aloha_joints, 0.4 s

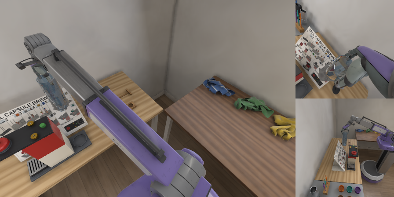R joints -18 109 188 5 -74 -4, 740 255 431, -5 2 -100, 92 38 -3, 73, tips 16 4 123, 24 92 122, 6 91 123, -8 28 65, -16 31 57. Torso joints 717. Base. Camera 22 129 894, 55 -36 -75, -55 -84 0
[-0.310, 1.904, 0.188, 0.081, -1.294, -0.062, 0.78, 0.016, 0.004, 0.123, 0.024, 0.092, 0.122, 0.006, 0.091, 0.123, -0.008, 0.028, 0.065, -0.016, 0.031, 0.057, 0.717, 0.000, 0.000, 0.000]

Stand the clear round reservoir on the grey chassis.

[-0.339, 1.804, 0.109, 0.097, -1.189, -0.061, 0.62, 0.018, 0.042, 0.115, 0.023, 0.078, 0.123, 0.006, 0.071, 0.120, -0.008, 0.029, 0.064, -0.016, 0.031, 0.058, 0.717, 0.000, 0.000, 0.000]
